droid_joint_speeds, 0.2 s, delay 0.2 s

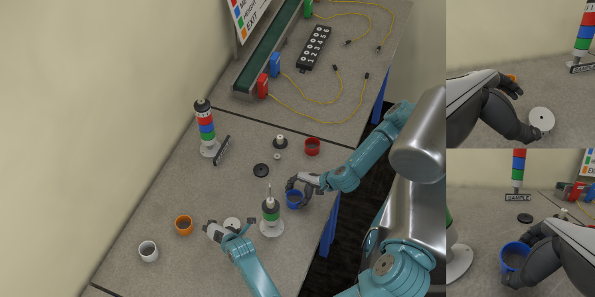R joints 31 38 -76 113 -12 -73 130, 421 -112 28, 32 44 -84, 81 -59 0, 55, tips 15 9 125, 21 80 126, 4 78 126. L joints 40 32 -52 85 40 -38 62, 568 111 83, 8 -61 -79, -99 -12 0, 70, tips 15 -4 124, 21 -89 125, 4 -90 125. Torso joints 409. Base. Camera 85 775 1554, 34 -51 -79, -89 -44 -10

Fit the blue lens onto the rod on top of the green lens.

[0.00, 0.00, 0.00, 0.00, 0.00, 0.00, 0.00, 0.59, 0.000, 0.029, -0.005, 0.000, 0.000, -0.005, -0.004, -0.016, -0.005, 0.00, 0.00, 0.00, 0.00, 0.00, 0.00, 0.00, 0.27, 0.000, 0.000, 0.000, 0.000, 0.000, 0.000, 0.000, 0.000, 0.000, 0.000, 0.000, 0.000, 0.00]
